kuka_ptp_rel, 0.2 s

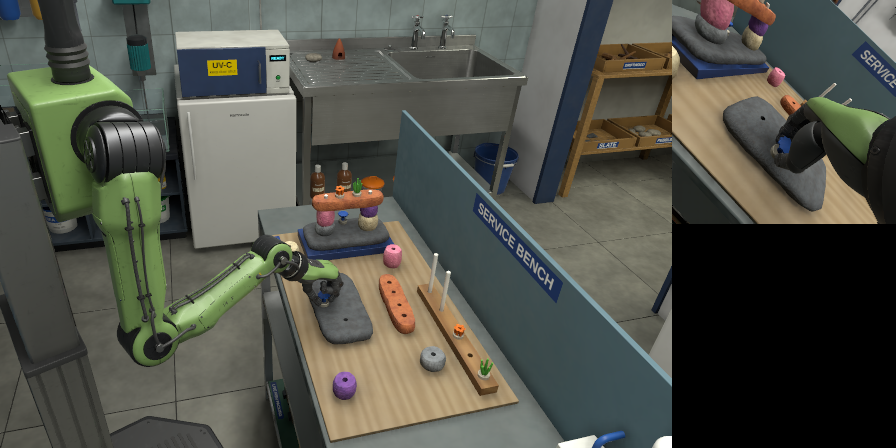R joints -11 11 120 -63 11, 446 -221 916, 15 -7 -99, 98 -9 16, 15, tips 13 31 124, 23 61 126, 6 61 125, -10 43 56. Torso joints 821. Base. Camera -159 -1019 1767, 52 66 -54, 80 -60 4

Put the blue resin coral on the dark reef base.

PTP_REL {A1 -0.04, A2 0.10, A3 0.32, A4 -0.26, A5 0.10}
GRIP(28.4)
SET_thumb({thumb_x 0.4, thumb_y -6.8, thumb_z -0.1})
SET_index({index_x -0.1, index_y 7.6, index_z 0.0})
SET_middle({middle_x 0.0, middle_y 8.0, middle_z 0.1})
SET_ring({ring_x 0.0, ring_y -0.7, ring_z 1.8})
